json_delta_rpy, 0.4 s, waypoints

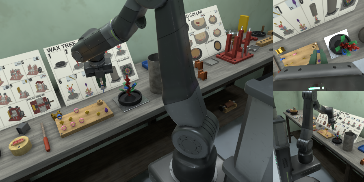R 505 144 129, 25 -6 -97, -26 -97 -1, 11. Base. Camera -280 338 584, 76 -35 -54, -47 -88 -10

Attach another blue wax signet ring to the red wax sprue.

{"arm": {"position": {"x": 20.7, "y": -114.8, "z": 14.6}, "rotation": {"roll": 3.2, "pitch": 14.4, "yaw": -20.0}, "grip": 0.00}, "base": {"forward": 0.1, "left": -0.2, "turn_left": 0.0}}
